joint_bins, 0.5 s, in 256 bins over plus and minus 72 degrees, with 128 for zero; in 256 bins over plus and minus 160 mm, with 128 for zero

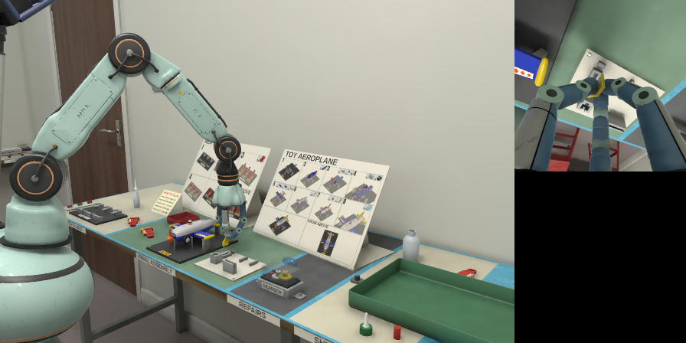R joints 32 26 109 8 38 53, 377 -251 70, 1 0 -100, -2 -100 0, 1, tips 0 -11 147, 7 4 146, -6 4 147. Torso joints 239. Base. Camera -476 -1157 518, 72 67 -21, 68 -73 -2

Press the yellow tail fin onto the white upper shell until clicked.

122 124 128 126 132 135 0 128 128 128 128 128 128 127 127 128 128 128 128 128
